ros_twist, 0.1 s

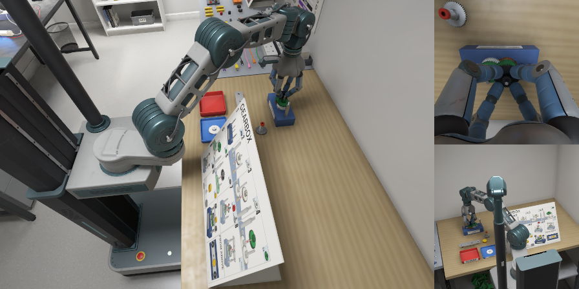R 658 217 954, 0 0 -100, 70 71 0, 23, tips 0 -21 157, 21 0 158, 0 21 158, -21 0 158. Base. Camera 372 -467 1553, 1 61 -80, 99 -9 -5

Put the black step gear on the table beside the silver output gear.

twist: {linear: {x: 0.000, y: 0.000, z: 0.096}, angular: {x: 0.00, y: 0.00, z: 0.00}}
gripper: {position: 0.008}
thumb: {thumb_x: 0.000, thumb_y: 0.000, thumb_z: 0.000}
index: {index_x: 0.000, index_y: 0.000, index_z: 0.000}
middle: {middle_x: 0.000, middle_y: 0.000, middle_z: 0.000}
ring: {ring_x: 0.000, ring_y: 0.000, ring_z: 0.000}
cmd_vel: {linear: {x: 0.000, y: 0.000}, angular: {z: 0.00}}
